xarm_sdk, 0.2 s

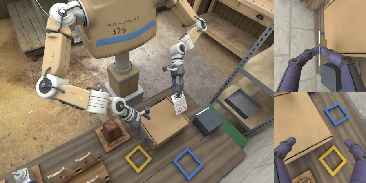R 517 -161 185, 43 49 -76, 84 -53 14, 104, tips 0 -61 146, 0 60 147. L 458 58 228, 70 -51 -49, -57 1 -82, 0, tips 0 6 145, 0 -6 146. Base. Camera 710 -394 896, -46 35 -81, 56 82 4
right.set_servo_cartesian([517.0, -160.6, 184.6, 169.9, -39.3, 64.2])
right.set_gripper_position(704)
right.move_thumb(0.0, -60.7, 146.1)
right.move_index(0.0, 60.3, 146.8)
left.set_servo_cartesian([457.6, 58.2, 227.6, -121.0, -16.4, -116.3])
left.set_gripper_position(0)
left.move_thumb(0.0, 6.1, 145.1)
left.move_index(0.0, -6.2, 146.1)
base.move(0.0, 0.0, 0.0)

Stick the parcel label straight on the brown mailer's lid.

right.set_gripper_position(703)
right.move_thumb(0.0, -60.1, 145.8)
right.move_index(0.0, 60.7, 147.0)
left.set_servo_cartesian([456.1, 16.6, 213.7, -119.2, -15.4, -116.5])
left.move_thumb(0.0, -0.6, 142.0)
left.move_index(0.0, 5.4, 140.5)
